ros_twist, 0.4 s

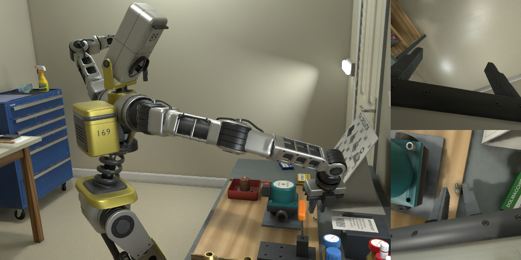R 440 -553 57, 20 41 -89, 90 -44 0, 24. L 311 448 404, 0 0 -100, 0 100 0, 110. Base. Camera -445 -1285 615, 51 82 -25, 85 -53 -4

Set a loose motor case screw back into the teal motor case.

right_twist: {linear: {x: -0.002, y: -0.001, z: -0.027}, angular: {x: 0.00, y: 0.00, z: -0.03}}
right_gripper: {position: 0.024}
left_twist: {linear: {x: 0.000, y: 0.000, z: 0.000}, angular: {x: 0.00, y: 0.00, z: 0.00}}
left_gripper: {position: 0.110}
cmd_vel: {linear: {x: 0.000, y: 0.000}, angular: {z: 0.000}}
